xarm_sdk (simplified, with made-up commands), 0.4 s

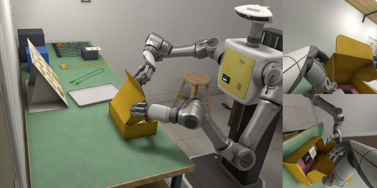R 625 -109 988, 70 6 -71, -6 100 3, 56, tips 13 15 134, 25 87 136, 7 87 135, -11 87 131. L 680 83 931, 23 -84 -49, -92 -3 -39, 56, tips 13 -17 133, 25 -87 135, 7 -91 135, -11 -94 131. Base. Camera 1099 1002 1510, -37 -82 -44, -92 38 7
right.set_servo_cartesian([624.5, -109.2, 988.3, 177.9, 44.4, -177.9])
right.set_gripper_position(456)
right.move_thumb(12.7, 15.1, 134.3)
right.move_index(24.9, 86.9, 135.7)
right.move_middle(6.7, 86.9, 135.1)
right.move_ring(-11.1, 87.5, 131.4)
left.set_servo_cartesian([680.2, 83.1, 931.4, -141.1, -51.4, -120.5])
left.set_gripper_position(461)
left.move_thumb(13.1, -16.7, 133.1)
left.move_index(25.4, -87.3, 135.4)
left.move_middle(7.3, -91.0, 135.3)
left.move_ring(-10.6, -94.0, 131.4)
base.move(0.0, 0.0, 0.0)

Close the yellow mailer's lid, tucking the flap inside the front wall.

right.set_servo_cartesian([608.2, -86.8, 1053.1, 177.3, 31.9, -190.0])
right.set_gripper_position(564)
right.move_thumb(11.3, 8.5, 134.2)
right.move_index(24.9, 93.5, 135.6)
right.move_middle(6.6, 93.7, 135.1)
right.move_ring(-11.1, 94.2, 131.3)
left.set_servo_cartesian([679.7, 84.1, 928.2, -140.9, -51.0, -121.3])
left.set_gripper_position(343)
left.move_thumb(9.1, -30.7, 132.1)
left.move_index(24.4, -76.2, 134.2)
left.move_middle(6.6, -80.1, 133.7)
left.move_ring(-10.2, -88.3, 131.4)
